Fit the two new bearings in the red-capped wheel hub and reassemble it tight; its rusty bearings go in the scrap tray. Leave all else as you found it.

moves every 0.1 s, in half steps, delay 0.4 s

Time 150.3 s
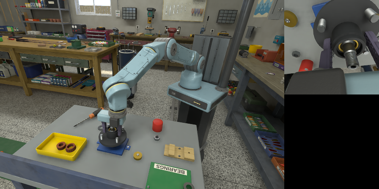C527 R479610371499600500403499524058e527532432

hold
R506494499
R512484498
R510466496
R504450499
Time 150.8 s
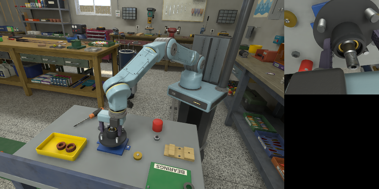C527 R479610371499600500403499524065e528532432

R500442502
R504440499
R520448485498502500500
R539456469494504501500
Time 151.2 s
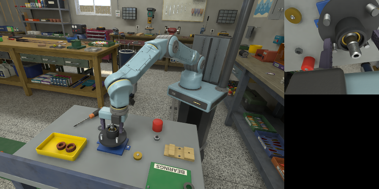C527 R481605371499600500403499524065e529529433

R565472453492504501500
R581484438490504504482
R588496433490504504500
R588502433490504502500
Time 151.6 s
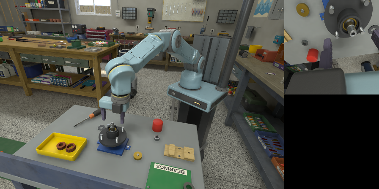C527 R484593369498600499403499525065e532524434

R586508433490504502500
R586514433490504504500
R587518435490504504500e540510473
R587522435490504502500e540516471
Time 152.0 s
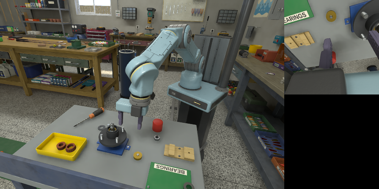C527 R501590356496600492404499528053e541518430

R583530436490504502500
R583536436490504502500
R579546440490506502500
R574552445488506502500
